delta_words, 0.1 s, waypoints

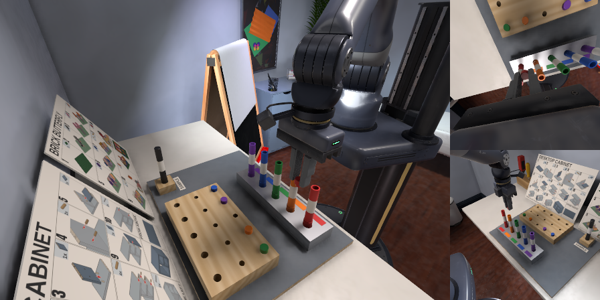R 143 290 363, -1 100 0, -50 0 87, 17. Base. Camera 471, -2 52 85, 100 3 0

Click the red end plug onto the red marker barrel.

R right 18 up 5 near 2 tipaway 1 tipright 1 close 17 B500501500
